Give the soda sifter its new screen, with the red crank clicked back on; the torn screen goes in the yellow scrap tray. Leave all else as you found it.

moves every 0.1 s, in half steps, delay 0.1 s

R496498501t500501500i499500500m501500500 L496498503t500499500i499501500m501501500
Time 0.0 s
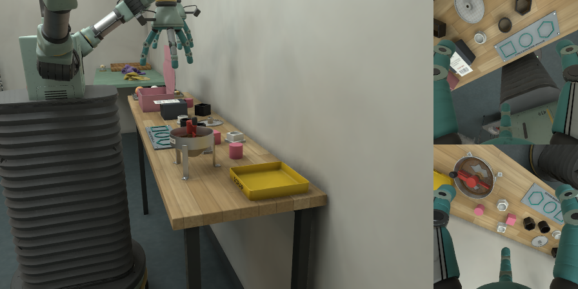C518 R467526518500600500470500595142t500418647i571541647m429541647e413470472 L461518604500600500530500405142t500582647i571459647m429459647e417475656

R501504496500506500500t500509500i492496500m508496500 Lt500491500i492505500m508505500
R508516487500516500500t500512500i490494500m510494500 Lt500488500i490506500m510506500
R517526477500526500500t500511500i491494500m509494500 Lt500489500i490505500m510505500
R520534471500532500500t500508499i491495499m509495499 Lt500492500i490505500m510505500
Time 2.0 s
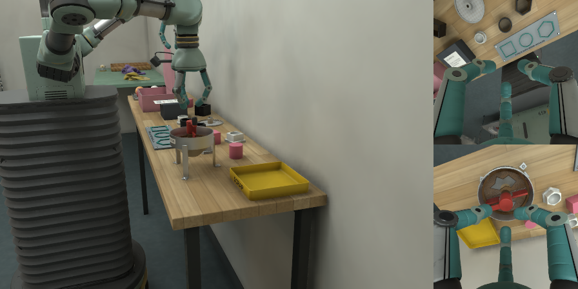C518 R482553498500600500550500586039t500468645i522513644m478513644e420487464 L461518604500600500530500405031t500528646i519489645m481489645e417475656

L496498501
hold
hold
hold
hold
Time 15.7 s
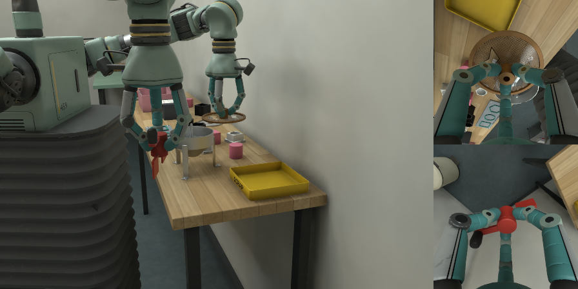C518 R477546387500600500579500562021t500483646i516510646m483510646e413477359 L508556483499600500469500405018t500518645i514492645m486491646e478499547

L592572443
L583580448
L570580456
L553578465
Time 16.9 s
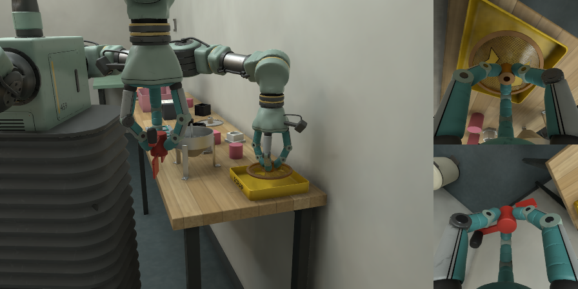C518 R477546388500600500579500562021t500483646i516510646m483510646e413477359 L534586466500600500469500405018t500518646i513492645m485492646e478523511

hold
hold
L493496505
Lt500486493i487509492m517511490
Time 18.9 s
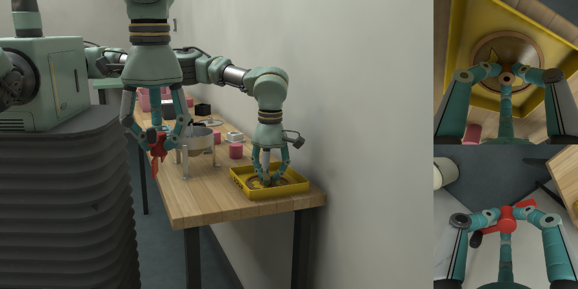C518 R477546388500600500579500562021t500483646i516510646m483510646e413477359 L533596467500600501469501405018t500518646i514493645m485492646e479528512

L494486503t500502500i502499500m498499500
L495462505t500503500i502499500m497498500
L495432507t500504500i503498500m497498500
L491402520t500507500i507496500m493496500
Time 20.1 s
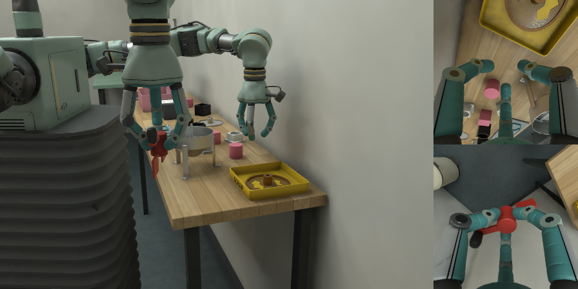C518 R477546388500600500579500562021t500483646i516510646m483510646e413477359 L526574498500600500469500405040t500528647i524486646m476486646e481512550

Rt499510495m520492489 L467498633
L467498635
L467498635
L467498635
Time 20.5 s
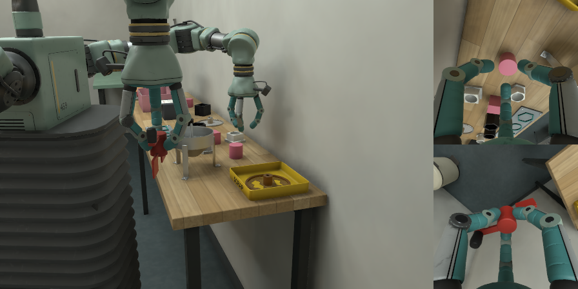C518 R477546388500600500579500562021t500483646i516510646m483510646e413477359 L520574522500600500469500405040t500528647i524486646m476486646e475511573

L467498633
L467498633
L467498633
L467498633
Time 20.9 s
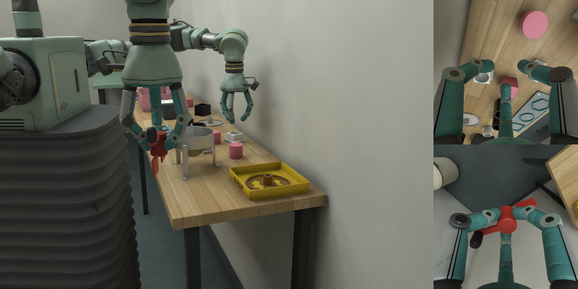C518 R477546388500600500579500562021t500483646i516510646m483510646e413477359 L514574545500600499469500405040t500528647i524486646m476486646e464510592

L467498633
L467498633
L467498633
L469498633
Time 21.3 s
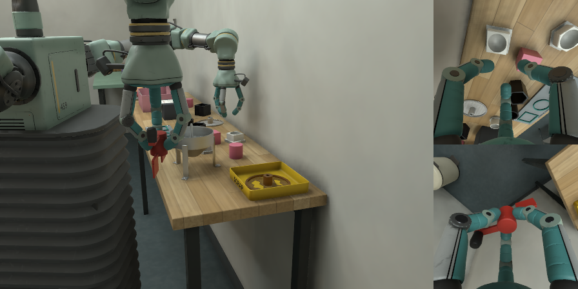C518 R477546388500600500579500562021t500483646i516510646m483510646e413477359 L508574569500600499469499405040t500528647i524486646m476486646e451511606

L466498631
L466498631
L466498631
L469498633
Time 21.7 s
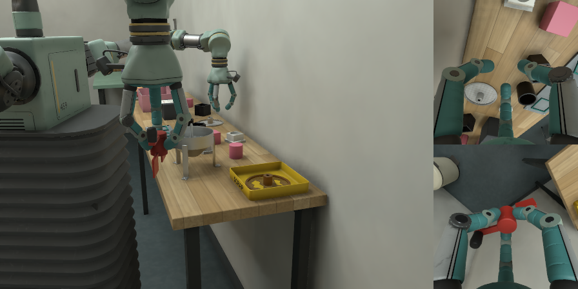C518 R477546388500600500579500562021t500483646i516510646m483510646e413477359 L503574589500600499469499405040t500528647i524486646m476486646e438513616

L466498631
L468498629
L469504622
L473522608
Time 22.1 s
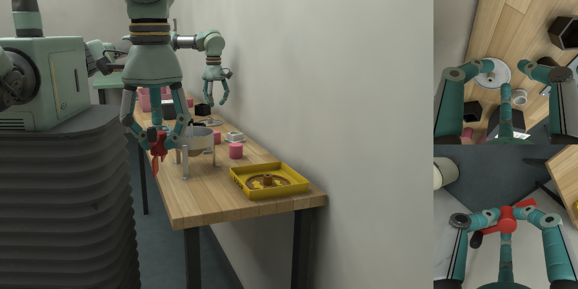C518 R477546388500600500579500562021t500483646i516510646m483510646e413477359 L497574615500600499469499405040t500528647i524486646m476486646e427515622

R498498498 L476544589
L483562557
L491564532
L496546511
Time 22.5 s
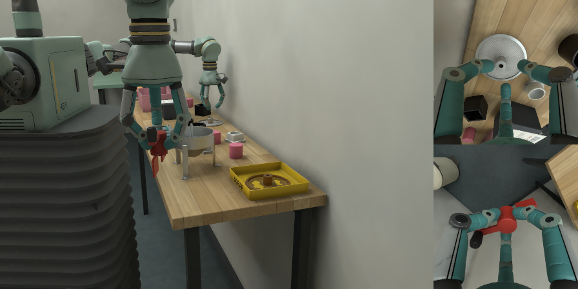C518 R477545388500600500579500562021t500483646i516510646m483510646e413477359 L493581629500600499469499405040t500528647i524486646m476486646e423519624

hold
hold
hold
hold
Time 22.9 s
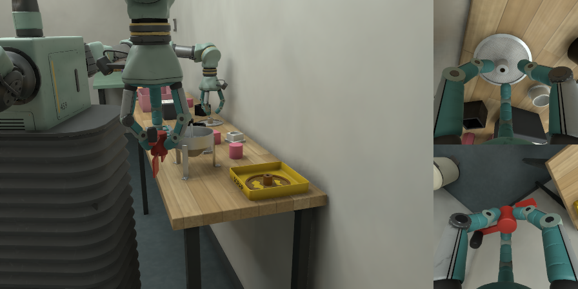C518 R477546388500600500579500562021t500483646i516510646m483510646e413477359 L493587631500600500469500405040t500528647i524486646m476486646e423521624

hold
L499496496
L501496494
hold
hold
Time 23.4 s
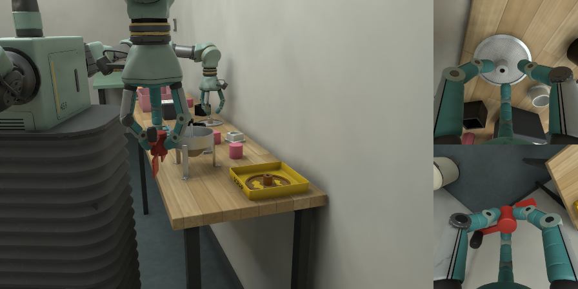C518 R477546388500600500579500562021t500483646i516510646m483510646e413477359 L493587630500600500469500405040t500528647i524486646m476486646e423521624

hold
L496508511
L491520522
L491532522
L494536515
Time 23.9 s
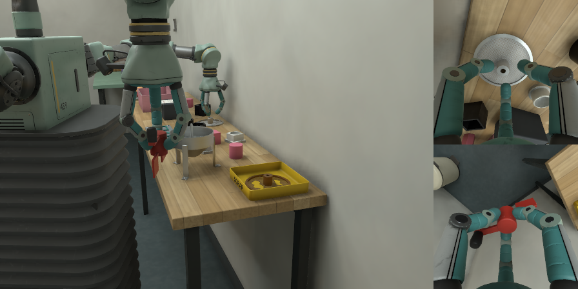C518 R477546388500600500579500562021t500483646i516510646m483510646e413477359 L493589632500600500469499405040t500528647i524486646m476486646e423521624

Rt499510496i480493490m519491489 L497534505
L498528500
L498516498
hold
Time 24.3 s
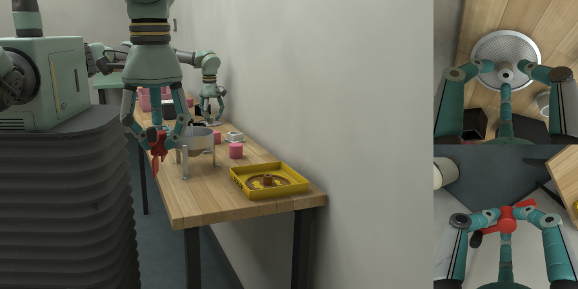C518 R477546388500600500579500562021t500483646i516510646m483510646e413477359 L492596634500600500469499405040t500528647i524486646m476486646e424523624

hold
hold
Lt500496500i497502500m503502500
Lt500488500i490506500m510505500
Lt500488500m510505500
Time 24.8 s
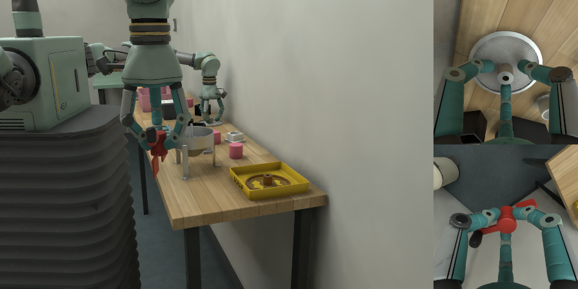C518 R477546388500600500579500562021t500483646i516510646m483510646e413477359 L492597634500600500469500405039t500528647i524486646m476486646e424524624

Lt500498499i497502499m503501499
Lt500494497i491505496m508505496
Lt500488494i485508492m514509492
L498492498t500485493i482510490m518511490
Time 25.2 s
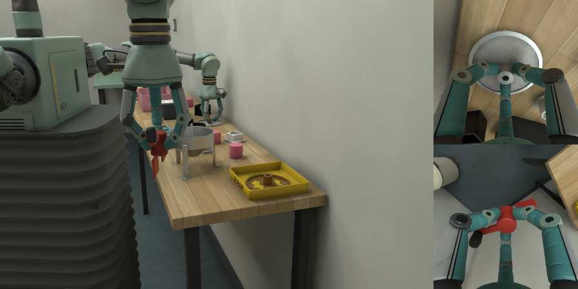C518 R477546388500600500579500562021t500483646i516510646m483510646e413477359 L492597634500600500469500405021t500519646i516491646m484490646e424524624

L498466498t500488495i486508493m514509493
L498436498t500491496i490506494m512507494
L497400496i490506495
L496382488502500498500t500490496i489506494m513508493
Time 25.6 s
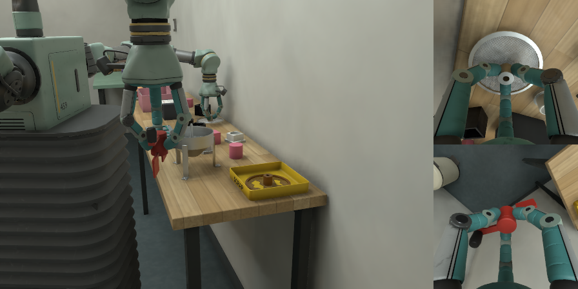C518 R477546388500600500579500562021t500483646i516510646m483510646e413477359 L492592634500600500469500405018t500517646i514492645m485491646e423523624

L494382462t500489495i487507493m514509492
L493398430t500487494i485508491m516510491
L490426400t500486493i484509491m517511490
L487452381
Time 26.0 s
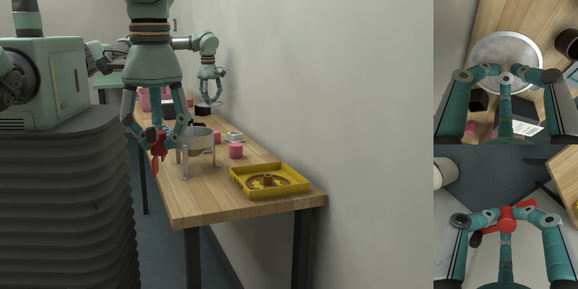C518 R477545388500600500579500562021t500483646i516510646m483510646e413477359 L492573628501600500469501405018t500517646i514492645m485491645e420518625

L485468371
L485474367e522478488
L485474369
L485474369
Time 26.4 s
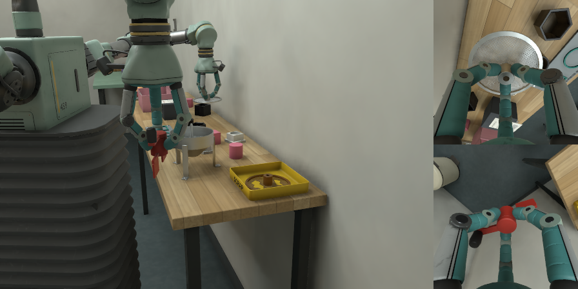C518 R477546388500600500579500562021t500483646i516510646m483510646e413477359 L490566607501600501469501405018t500517646i514492645m485491645e422515624

L485474369
L487476368
L487476368
L485474369
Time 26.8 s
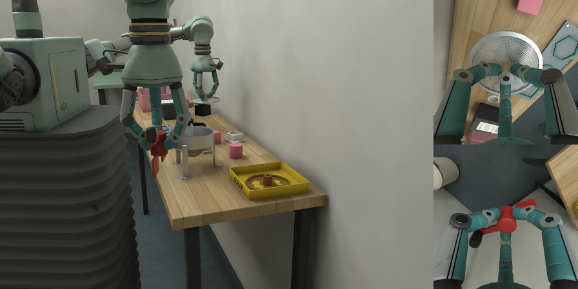C518 R477546388500600500579500562021t500483646i516510646m483510646e413477359 L488562584501600501469501405018t500517646i514492645m485491645e429511621

L485474369
L485474369
L485476369
L485478369
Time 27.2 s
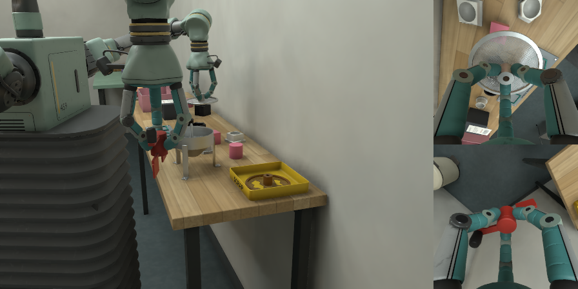C518 R477546388500600500579500562021t500483646i516510646m483510646e413477359 L486558560501600501469501405018t500517646i514492645m485491645e440506613

L485480369
L485484369
L485486369
L485490369
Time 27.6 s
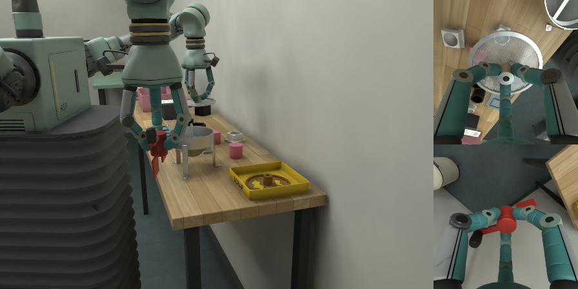C518 R477546388500600500579500562021t500483646i516510646m483510646e413477359 L485555537501600501469501405018t500517646i514492645m485491645e455502600

L487492368
L485496371i484507491m516512490
L486500385
L489508405
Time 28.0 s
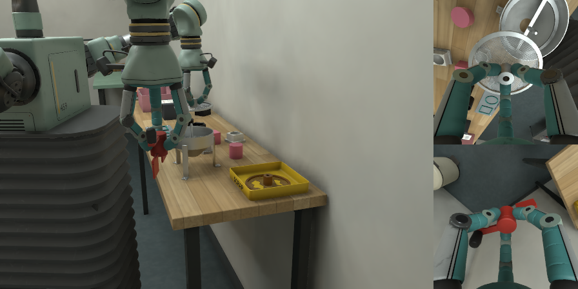C518 R477546388500600500579500562021t500483646i516510646m483510646e413477359 L483554513501600501469501405018t500517646i514492645m485491645e467499581

L492524436498502500500
L494536462
L496530486
hold
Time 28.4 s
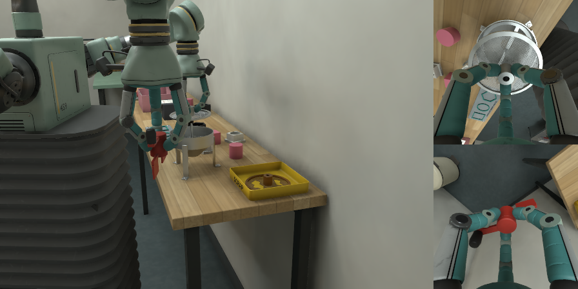C518 R477546387500600500579500562021t500483646i516510646m483510646e413477359 L482558499500600501469501405018t500517646i514492645m485491645e474501569

hold
hold
hold
hold
L499498504
